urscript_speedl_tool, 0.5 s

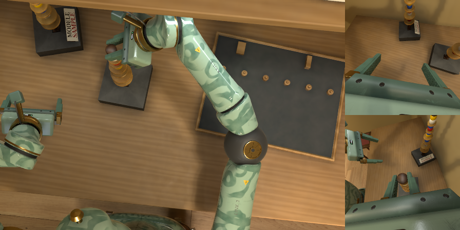R -143 844 321, -70 71 4, 5 0 100, 25. L -350 936 216, -17 73 66, 97 24 -1, 110. Base. Camera 1154, 0 98 19, 100 0 0

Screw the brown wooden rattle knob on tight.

speedl(in_tool([0.002, -0.002, 0.002, -1.16, 0.00, 1.17]), a=5) # right
rq_move(209) # right
speedl(in_tool([0.000, 0.000, 0.000, 0.00, 0.00, 0.00]), a=5) # left
rq_move(0) # left
set_base([0.000, 0.000, 0.000])
